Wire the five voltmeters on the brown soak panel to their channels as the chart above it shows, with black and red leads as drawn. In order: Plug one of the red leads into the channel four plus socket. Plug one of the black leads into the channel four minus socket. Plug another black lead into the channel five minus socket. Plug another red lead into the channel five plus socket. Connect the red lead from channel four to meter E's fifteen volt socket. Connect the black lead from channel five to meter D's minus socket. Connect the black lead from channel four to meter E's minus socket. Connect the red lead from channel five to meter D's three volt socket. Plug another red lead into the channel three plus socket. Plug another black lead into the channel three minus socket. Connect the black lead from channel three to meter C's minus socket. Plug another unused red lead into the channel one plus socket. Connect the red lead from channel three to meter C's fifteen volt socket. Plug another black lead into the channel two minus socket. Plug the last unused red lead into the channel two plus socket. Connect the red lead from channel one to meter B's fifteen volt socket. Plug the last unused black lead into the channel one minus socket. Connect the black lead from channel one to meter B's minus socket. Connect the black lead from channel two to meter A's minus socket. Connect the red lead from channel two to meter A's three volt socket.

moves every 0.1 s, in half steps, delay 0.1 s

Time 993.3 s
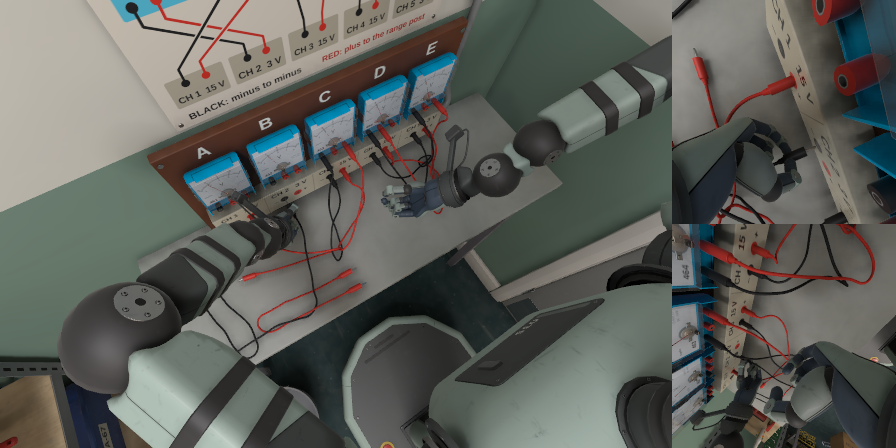C568 R521647324400505497505600505012t514523590i514557591m505536562r492534555e620578344 L476675331542542581531410530002t514472591i518454593m506462552r491464546e454577257

hold
hold
L501496497
L498496497
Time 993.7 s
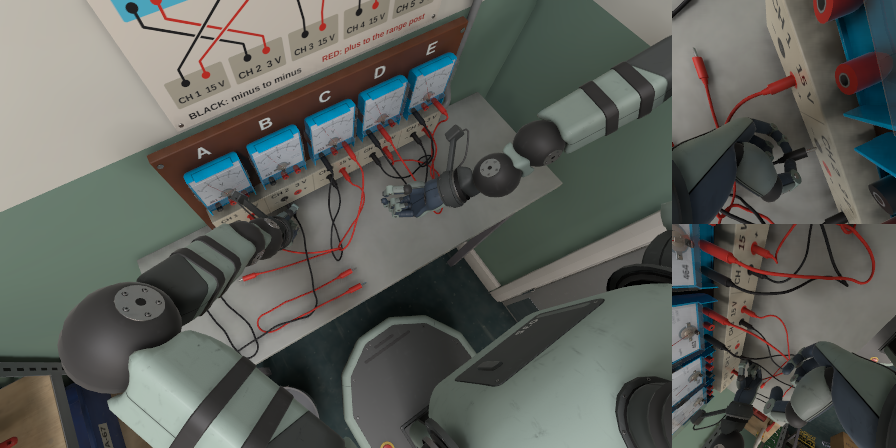C568 R521647324400505497505600505012t514523590i514557591m505536562r492534555e620578344 L476675331542541581531410530002t514472591i519454593m506462552r491464547e454578257

L497496499
L496498505502498499500
L497498507504496495500t503490495
L496498505507494496500
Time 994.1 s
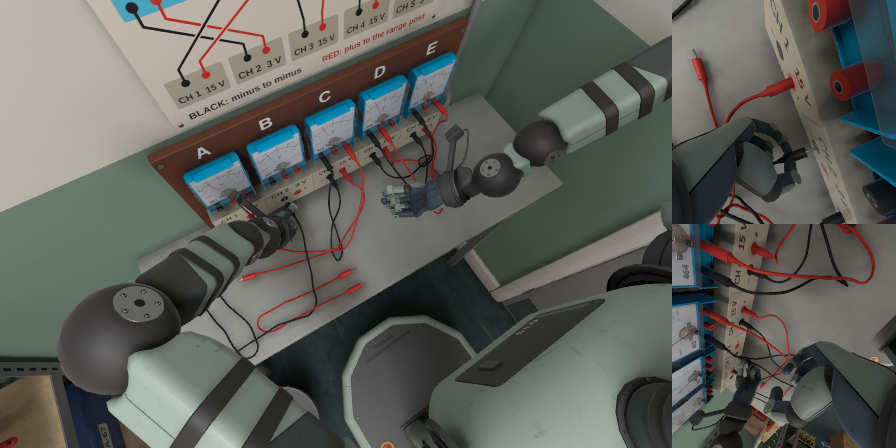C568 R521647324400505497505600505012t514523590i514557591m505536562r492534555e620578344 L476675331542541581530409530002t514472591i519454593m506462552r491464547e454577257

L494496509504490507500t504488494i499512492
L493494511499486517500t504486493i499514491
L495494510498490515500t505484491i501515489
Lt506483490i502516488
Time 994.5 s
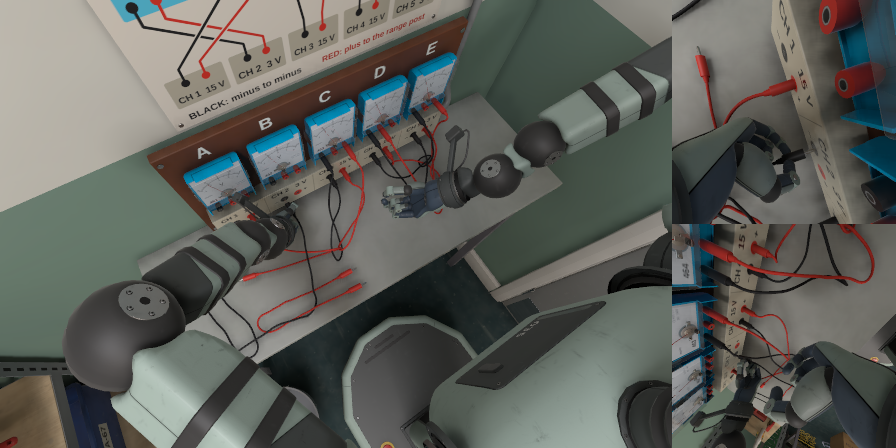C568 R521647324400505497505600505012t514523590i514557591m505536562r492534555e620578344 L475674332534542584533411531002t512472591i516454593m506462552r491464547e454578258

Lt506481489i503518487
L492498505
Li504518486
hold
